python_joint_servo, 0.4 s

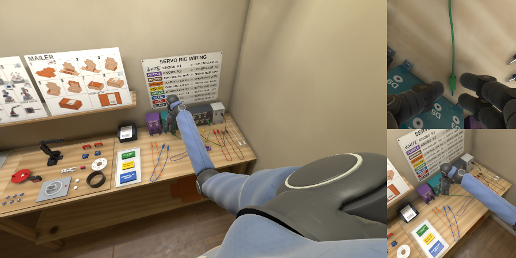R joints 29 6 13 74 -16 -96 -105, 912 -416 85, 13 -4 -99, -28 96 -8, 19, tips 0 -21 176, 15 20 178, -15 20 178. Torso joints 926. Base. Head -34 45. Camera 126 -51 943, 59 -39 -71, -55 -83 0
arm.servo_j([0.510, 0.105, 0.225, 1.299, -0.281, -1.683, -1.826])
arm.gripper.move(0.019)
arm.move_thumb(0.000, -0.021, 0.176)
arm.move_index(0.015, 0.020, 0.178)
arm.move_middle(-0.015, 0.020, 0.178)
torso.move(0.926)
base.move(0.000, 0.000, 0.000)
head.move(-0.586, 0.784)

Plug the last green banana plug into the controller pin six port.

arm.servo_j([0.538, 0.101, 0.249, 1.244, -0.298, -1.721, -1.855])
head.move(-0.584, 0.784)
